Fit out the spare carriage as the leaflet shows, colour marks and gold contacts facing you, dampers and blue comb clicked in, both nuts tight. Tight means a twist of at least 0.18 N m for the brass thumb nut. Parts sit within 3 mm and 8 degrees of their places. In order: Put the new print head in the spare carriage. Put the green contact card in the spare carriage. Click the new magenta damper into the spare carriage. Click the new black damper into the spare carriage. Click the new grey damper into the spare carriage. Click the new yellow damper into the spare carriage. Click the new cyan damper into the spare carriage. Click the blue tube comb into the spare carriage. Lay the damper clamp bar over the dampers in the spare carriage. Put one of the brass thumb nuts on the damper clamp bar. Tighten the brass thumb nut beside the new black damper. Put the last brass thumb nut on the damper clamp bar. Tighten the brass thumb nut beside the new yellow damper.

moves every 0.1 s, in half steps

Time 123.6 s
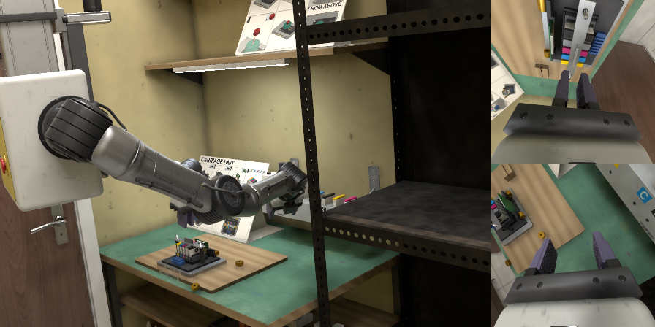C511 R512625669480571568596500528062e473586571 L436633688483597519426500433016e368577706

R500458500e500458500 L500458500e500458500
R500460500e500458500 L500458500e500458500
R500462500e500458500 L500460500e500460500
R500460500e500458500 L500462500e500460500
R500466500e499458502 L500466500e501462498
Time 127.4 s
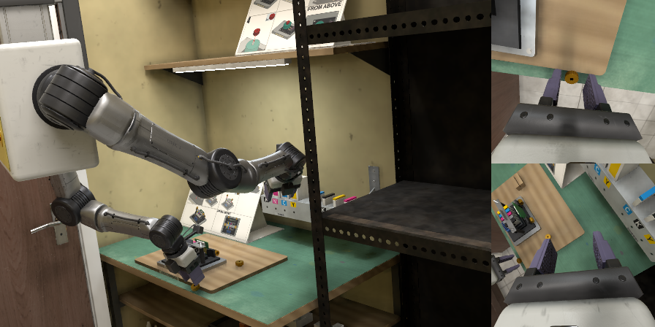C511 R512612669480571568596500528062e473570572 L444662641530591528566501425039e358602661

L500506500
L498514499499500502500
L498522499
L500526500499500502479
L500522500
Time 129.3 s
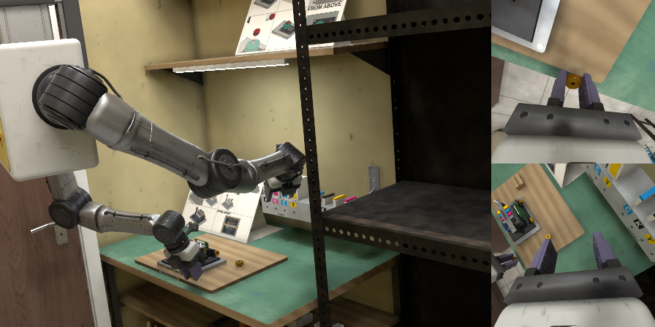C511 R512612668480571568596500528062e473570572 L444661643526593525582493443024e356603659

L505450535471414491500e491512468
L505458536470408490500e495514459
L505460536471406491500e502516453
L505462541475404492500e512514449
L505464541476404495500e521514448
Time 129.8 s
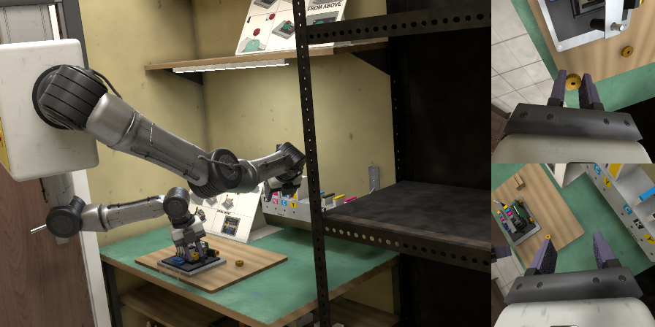C511 R512612668480571567596500528062e473570572 L445648654515598516591480537024e356607648

L505464541478404495500e532512448
L504466543479402498500e540510449
L505468545482402501500e552504452
L507470546484404502500e560500457
L508476549486404503500e564498465
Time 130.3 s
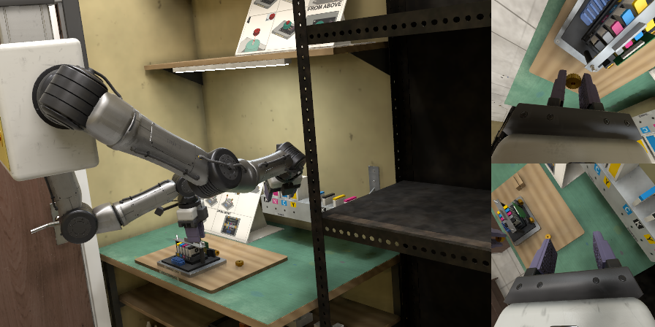C511 R512612668480571568596500528062e473570572 L446640665506600507534491594024e368608635

L507486548487408506500e571494462
L507500542491426505500e573490452
L507512531494448504500e564486453
L504518517497472503500e538490470
L501516507
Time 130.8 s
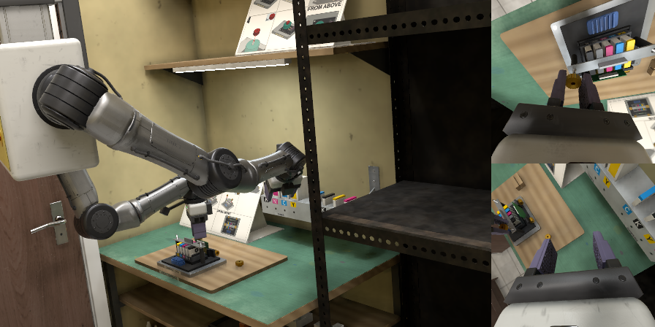C511 R512612668480571568596500528062e473570572 L448641674500600499475501597024e384606624

L501508503502500501500
hold
hold
hold
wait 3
L499502502
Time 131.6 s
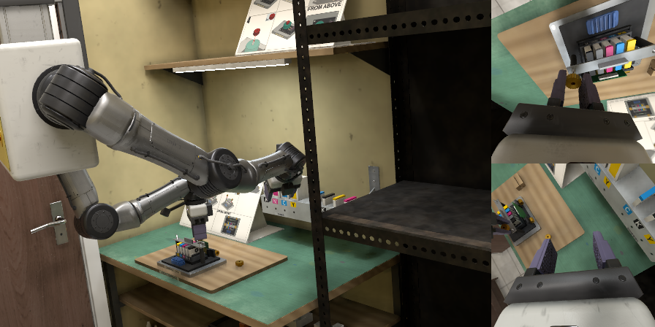C511 R512612669480571568596500528062e473570572 L448642674500600500475500597024e384606624

L499504502
L501506503
L501508503
L499508502
L498508499
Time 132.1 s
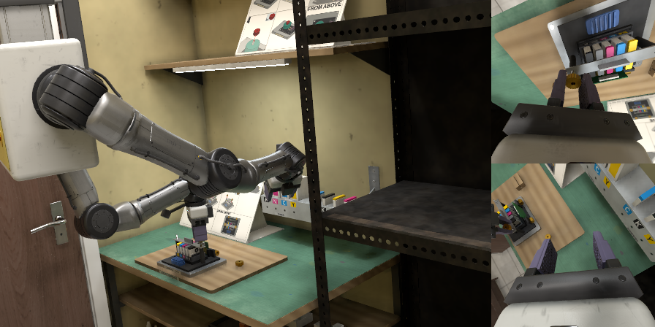C511 R512612668480571568596500528062e473570572 L448643675500600500475500597024e384606625

L498510499
L500512500
L502508501
L500508500
L500506500
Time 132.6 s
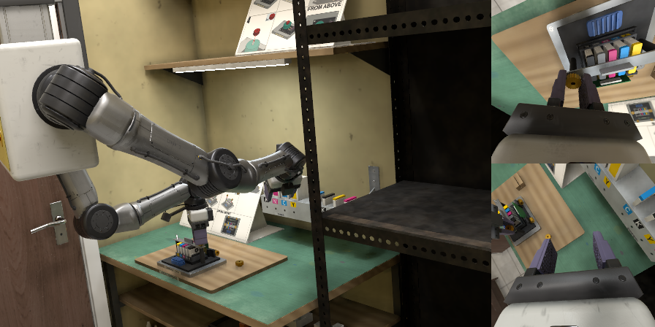C511 R512612668480571567596500528062e473570572 L448646675500600500475500597024e384606624

hold
hold
L499502502501544498500
L499502502501590498500
L499502502502608501500e456506566
L499502502502610501500
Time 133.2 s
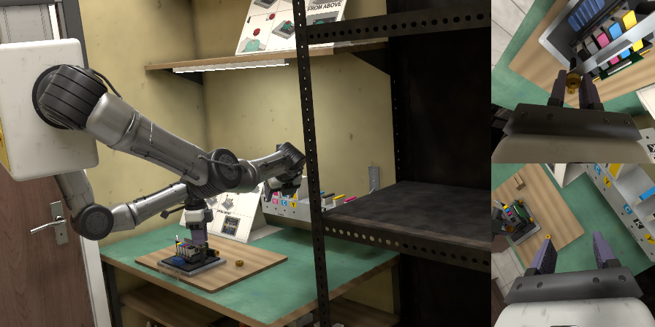C511 R512612668480571567596500528062e473570572 L448646675500600500526500596024e378607633

L499502502500610500500
L499502502500610500500
L499502502502610501500e469488576
L501502503502612501500
L501502503500612500500
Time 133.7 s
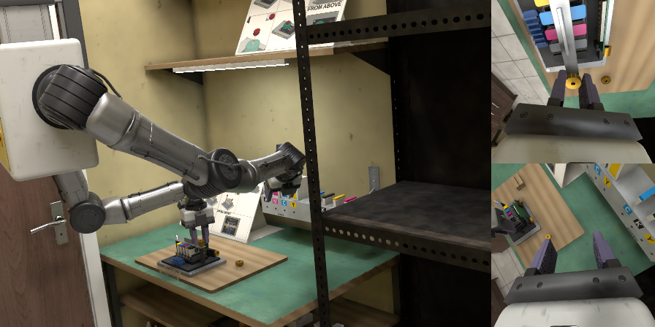C511 R512612668480571568596500528062e473570572 L448646675500600500596500529024e370605651

L501502503500610500500
L499502502500610500500
L501502503500610500500
L501502503500610500500
L501502503503610499500
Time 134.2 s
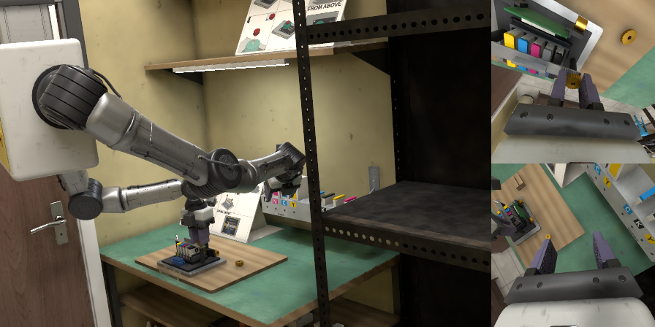C511 R512612668480571568596500528062e473570572 L448646675500600500575500434024e366598668

L501502503503612499500
L501502503500612500500
L501502503500610500500
L501502503502608501500
L501502503502610501500
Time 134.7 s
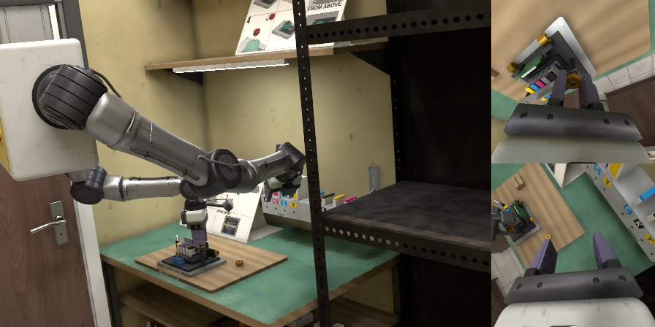C511 R512612668480571568596500528062e473570572 L448646675500600500494500400024e367590681

L501502503502610501500
L499502502500610500500
L499502502500612500500
L499502502502610501500
L499502502502610501500
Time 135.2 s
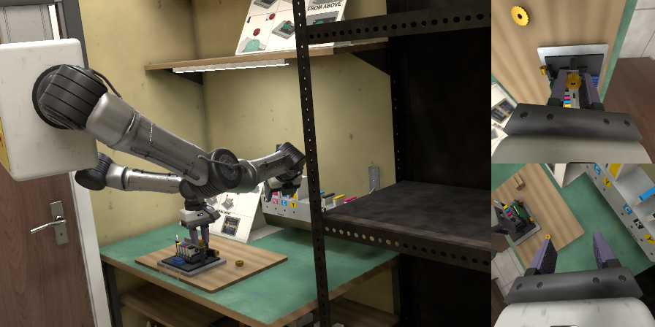C511 R512612668480571568596500528062e473570572 L448646675500600500408500462024e369582690

L499502502500610500500
L499502502500610500500
L499502502500610500500
L499502502500610500500
L499502502500612500500
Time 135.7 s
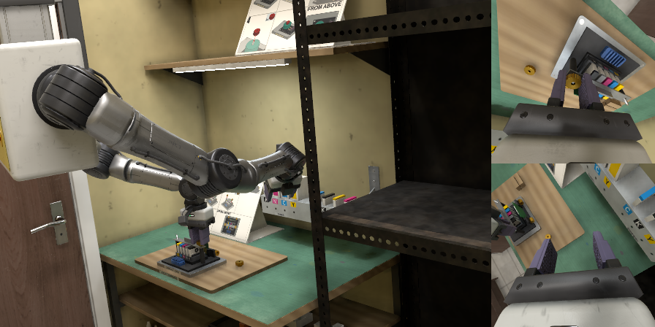C511 R512612668480571568596500528062e473570572 L448646675500600500413500549024e373575696

L499502502500612500510
L499502502500610500500
L499502502500602500500
L499500502500566500500
hold
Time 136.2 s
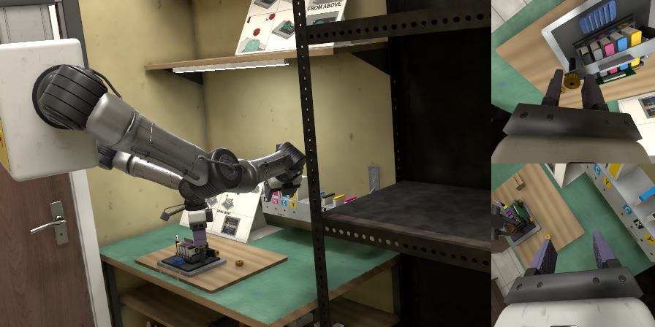C511 R512612669480571568596500528062e473570572 L448646675500600500493500600034e376569700

hold
L501500498
L501504498500500500500
L500508500500494500500
L500506500500456500500
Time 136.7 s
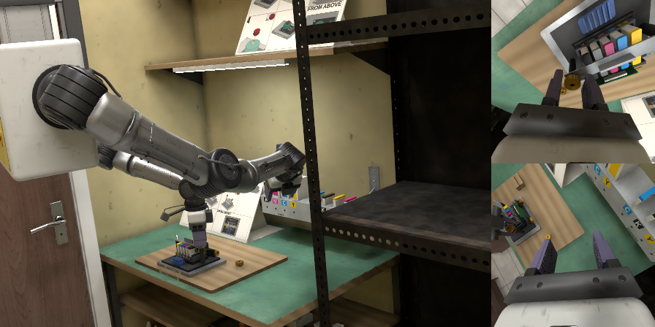C511 R512612668480571568596500528062e473570572 L448647675500600500493500600034e376569699

L500502500500416500500
L498502499500398500500
L500500500500396500500
L500500500500396500500
L501500498500394500500
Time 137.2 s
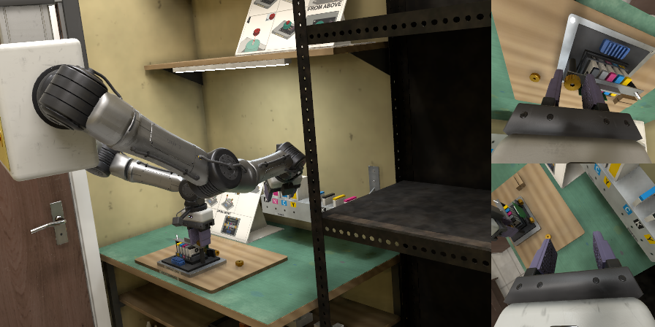C511 R512612669480571568596500528062e473570572 L448647675500600500419500558034e373575696

L501500498502394501500
L500500500502394501500
L500500500500396500500
L500502500501394498500
L500502500501396498500
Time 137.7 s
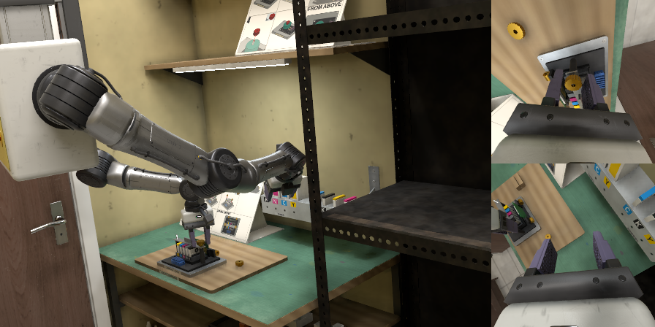C511 R512612669480571568596500528062e473570572 L448647675500600500407500464034e370582690

L500500500500394500500
L500500500500396500500
L500500500500394500500
L501500498500396500500
L500500500500394500500
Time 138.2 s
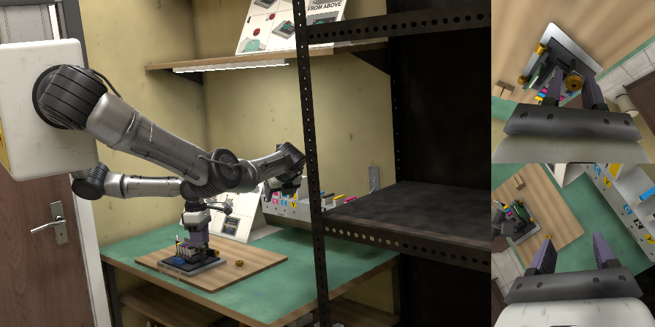C511 R512612668480571567596500528062e473570572 L448647675500600500468500405034e367589682

L500500500500394500500
L500500500500396500500
L500500500500396500500
L500502500500396500500
L500502500500394500500
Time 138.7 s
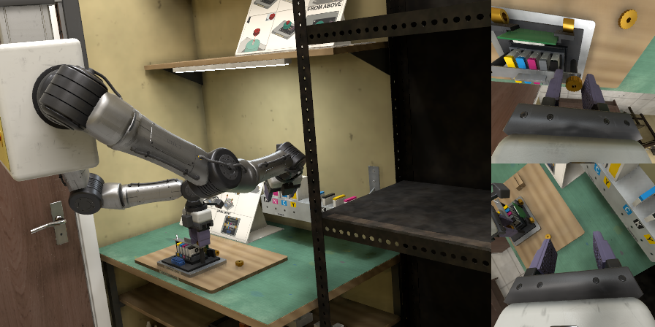C511 R512612669480571567596500528062e473570572 L448647675500600500569500427034e366597670

L501500498500394500500
L501500498502396501500
L500500500502396501500
L500500500500396500500
L500500500500394500500
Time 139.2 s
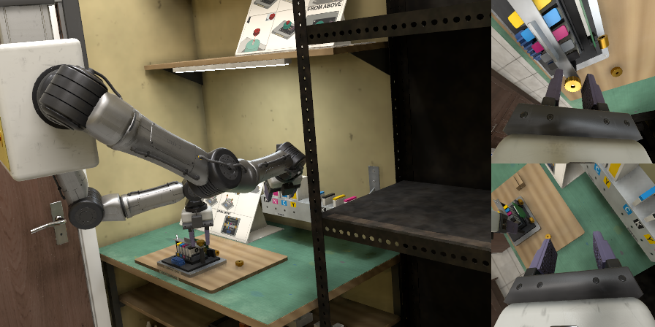C511 R512612668480571567596500528062e473570572 L448647675500600500599500517034e369604654

L500500500500394500500
L500500500502396501500
L500500500502396501500e527508440
L501500498500396500483
L500500500500396500500
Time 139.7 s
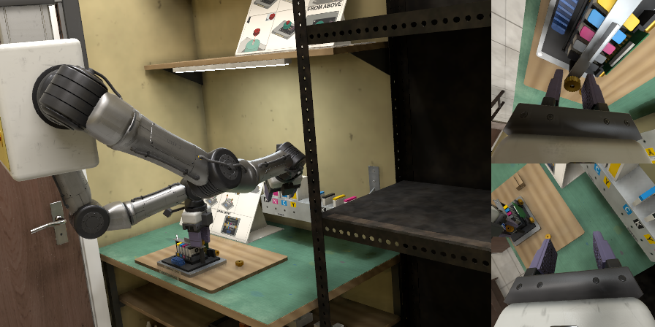C511 R512612669480571568596500528062e473570572 L447647675500600500541500591034e376607636

L501500498502402501500
L503500499502438501500e520498467
hold
hold
hold
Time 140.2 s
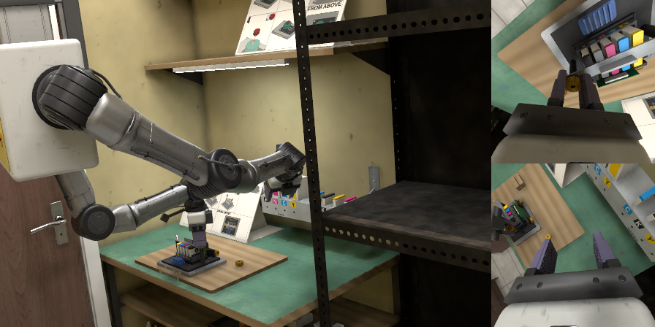C511 R512612668480571567596500528062e473570572 L447647675500600500495500600024e381607628

L501498503500500500490
hold
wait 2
L502498501501544498500
L502498501501588498500
L502498501500606500500
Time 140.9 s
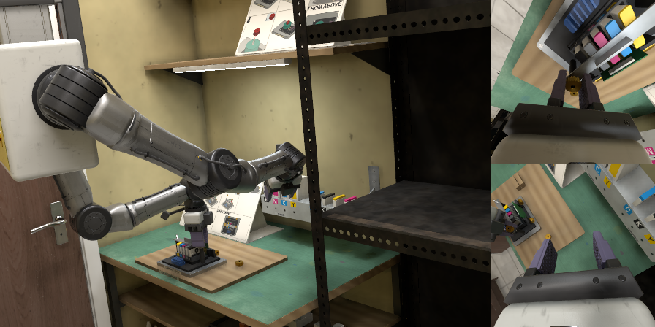C511 R512612669480571568596500528062e473570572 L447647675500600500535500594024e378607633

L502498501500606500500e465496570
L502498501500606500500
L502498501500606500500
L502498501500608500500
L502498501500606500500
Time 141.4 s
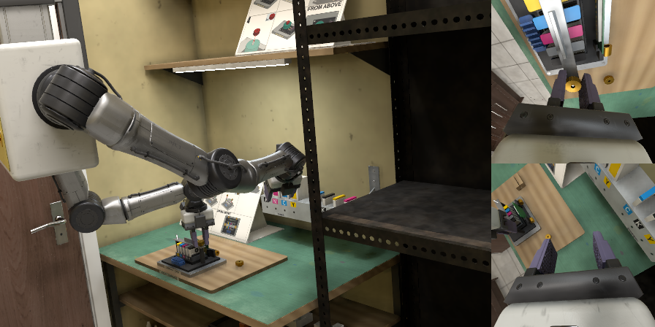C511 R512612669480571568596500528062e473570572 L448647675500600500597500523024e370605650

L500498500500604500500e480478570
L500498500500606500500
L500498500500606500500
L500498500500604500500
L500498500500606500500
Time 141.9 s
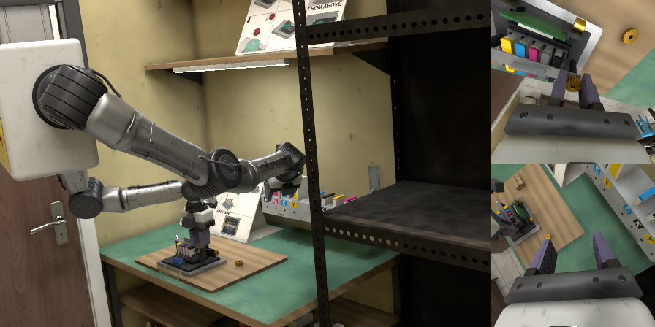C511 R512612668480571568596500528062e473570572 L448648675500600500573500432024e366599667

L500498500500606500500
L499498502500604500500
L499498502500604500500
L499498502500606500500
L499498502500606500500
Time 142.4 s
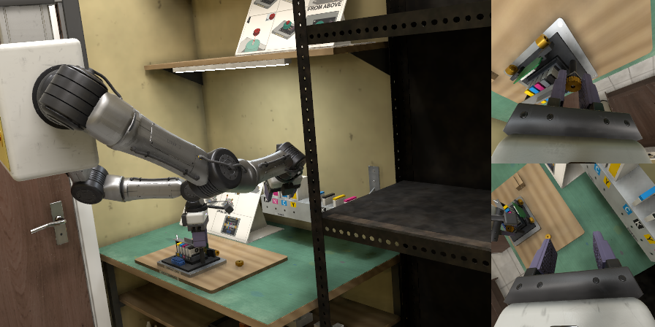C511 R512612668480571568596500528062e473570572 L448648675500600500483500401024e367591680

L499498502502604501500
L499498502502604501500
L499498504500604500500
L499498504500606500500
L499498504502606501500
